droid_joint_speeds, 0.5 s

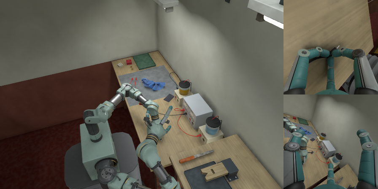R joints 89 42 -23 135 -126 87 -70, 394 -87 485, 61 79 -7, 79 -61 -1, 142, tips 0 -82 147, 71 41 147, -71 41 147. L joints 83 51 -93 115 -100 64 -46, 446 119 8, 2 -53 -85, 3 -85 53, 9, tips 0 12 133, 11 -6 133, -12 -7 134. Torso joints 253. Base. Camera 149 -752 1285, 16 73 -67, 96 -28 -8

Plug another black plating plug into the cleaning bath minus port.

[0.00, 0.00, 0.00, 0.00, 0.00, 0.00, 0.00, 0.00, 0.000, 0.000, 0.000, 0.000, 0.000, 0.000, 0.000, 0.000, 0.000, 0.00, 0.00, 0.00, 0.01, 0.00, 0.00, 0.01, 1.00, 0.000, -0.008, -0.004, -0.006, 0.003, -0.007, 0.010, 0.007, -0.007, 0.000, 0.000, 0.000, 0.000]
